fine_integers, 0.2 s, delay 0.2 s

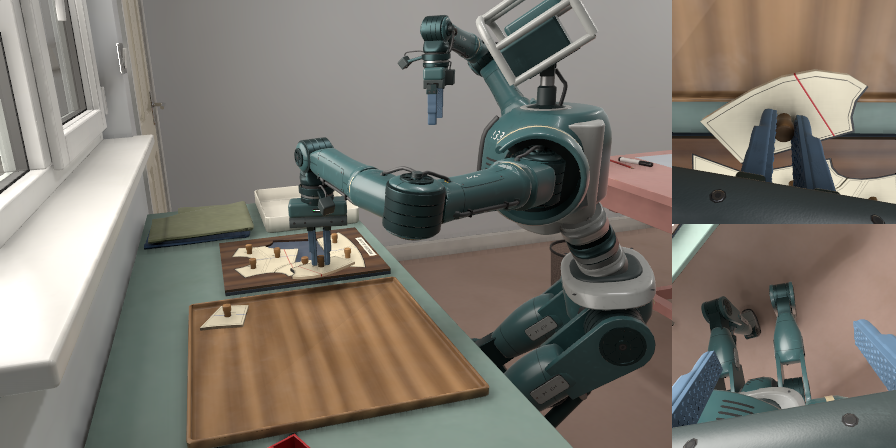R 281 -178 294, 0 0 -100, 0 -100 0, 110. L 446 281 78, 0 0 -100, 96 29 0, 14. Base. Camera 90 1295 495, 29 -91 -31, -96 -29 -5
28057,-17836,29354,31409,-6,19,11000,44627,28062,7750,18654,25228,-49,1424,0,0,0

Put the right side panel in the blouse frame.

28062,-17837,29376,31417,-4,10,11000,50086,19161,7703,21439,22822,-22,0,1,-4,0
